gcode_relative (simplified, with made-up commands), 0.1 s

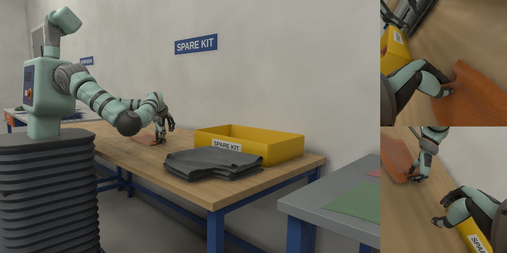R 490 -244 107, 13 5 -99, 92 37 14, 37, tips 13 14 104, 17 64 105, 3 64 105. L 543 -82 16, 0 22 -97, 0 97 22, 6, tips 13 -22 105, 17 -40 105, 3 -42 105. Base. Camera -288 -1369 349, 63 76 -16, 77 -63 0

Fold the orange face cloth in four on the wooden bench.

T1 G91 G1 X0.0 Y0.0 Z0.0 A0.0 B0.0 C0.0 S37.1
T2 G91 G1 X0.0 Y0.2 Z0.4 A0.0 B0.0 C0.0 S0.0
T2 M100 (thumb) -0.1 -0.9 -1.1
